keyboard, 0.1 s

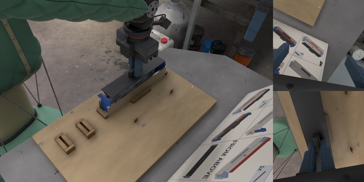R 18 469 499, 0 100 0, 71 0 -71, 9. L 299 299 494, 0 100 0, 53 0 85, 110. Camera 581, 3 75 67, 100 -5 0

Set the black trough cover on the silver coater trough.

R> f2 x9
